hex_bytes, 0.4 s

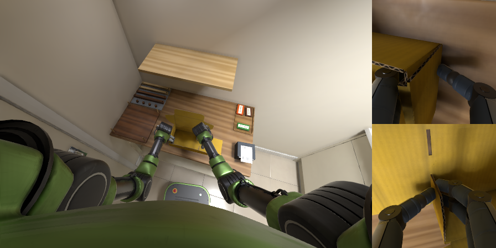R 116 941 387, -16 96 22, -95 -21 22, 0, tips 0 -4 144, 12 9 147, -12 9 147. L -116 959 384, 34 94 0, -91 33 27, 3, tips 0 11 143, 12 -9 145, -12 -9 146. Base. Head 8 61. Camera 982, 0 87 48, 100 0 0

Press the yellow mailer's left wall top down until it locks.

81C7DD8A480685380CFFF8008008008007F97FD800800800800800800800800800FFF800800800800800800800800800800800800800800
